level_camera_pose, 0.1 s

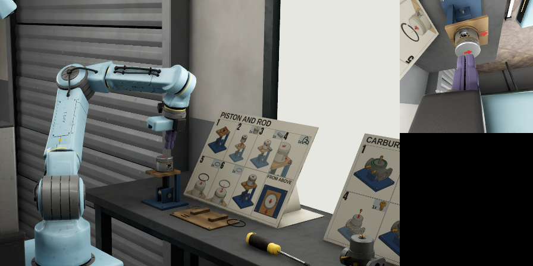R -88 374 1895, -15 98 16, -78 -2 -62, 0. Camera 563, 0 18 98, 100 -1 0
R478593724485598516422498438000

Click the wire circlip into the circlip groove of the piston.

R476594725505600492421498438000
